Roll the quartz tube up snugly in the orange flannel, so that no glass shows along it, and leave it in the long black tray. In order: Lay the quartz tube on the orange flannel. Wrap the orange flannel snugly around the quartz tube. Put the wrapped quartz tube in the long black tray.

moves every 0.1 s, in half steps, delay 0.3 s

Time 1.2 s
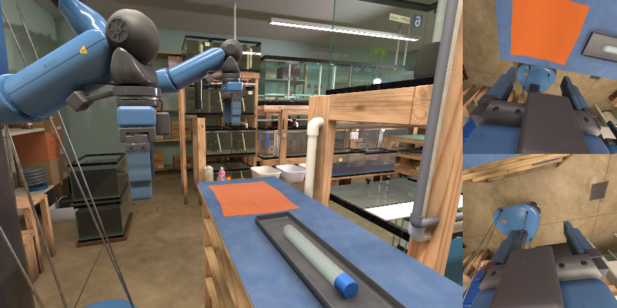C510 R461531343500600500527500404094e386495355 L499510449500600500527500404094e423475454

hold
B502500500
B506500500
B513501500
B519501500
B525501500
B529501500
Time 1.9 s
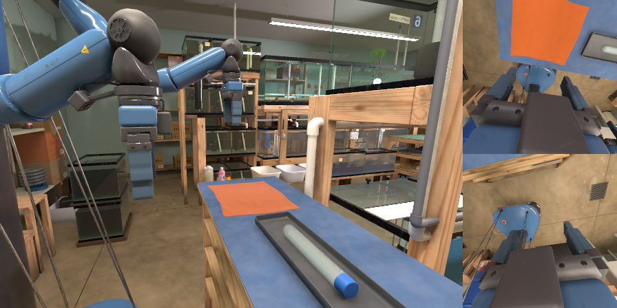C510 R463531344500600500527500404094e387495355 L500509449500600500527500404094e424475454

B532502500
B533502500
B533502500
B532501500
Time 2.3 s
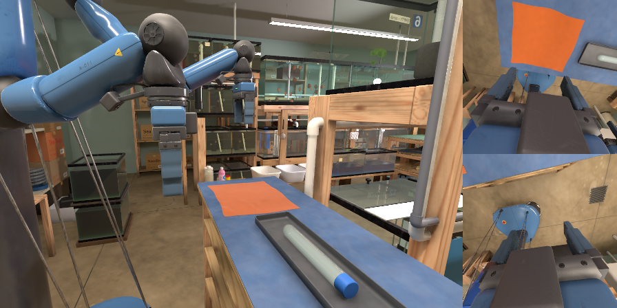C510 R474531347500600500527500404094e396495359 L512510453500600500527500404094e434475457

B530501500
B527501500
B523501500
B518501500
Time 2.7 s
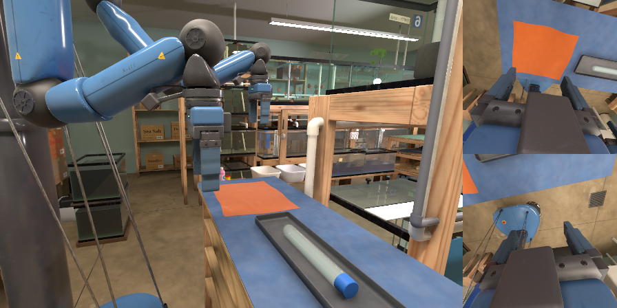C510 R486531352500600500527500404094e410495363 L524510457500600500527500404094e448475462

B512501500
B506500500
hold
hold
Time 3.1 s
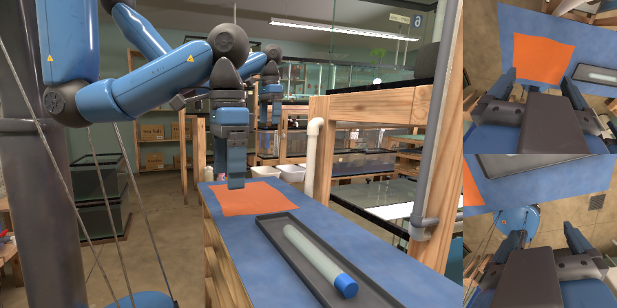C510 R497531355500600500527500404094e420495367 L535510461500600500527500404094e458475465

hold
hold
hold
hold
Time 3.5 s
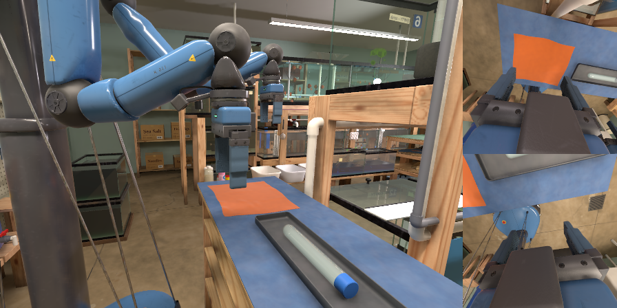C510 R497531355500600500528500404094e422495367 L535510461500600500527500404094e459475466

R500506500 L500506500
R498518499e500518500 L498518499e500518500
R498534499e500536500 L498532499e500536500
R500546500e500544500 L500546500e500544500
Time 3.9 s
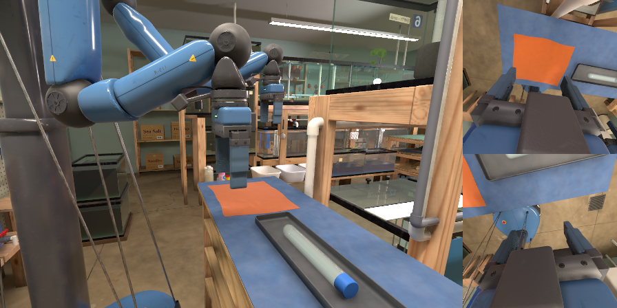C510 R498531355500600500528500404094e422495367 L535510461500600500527500404094e459475466

R502550501e497542500 L502550501e497544500
R500546500e497542500 L500548500e497544500
R500540500e500542500 L500540500e500542500
R499538502e500542500 L500538500e500540500
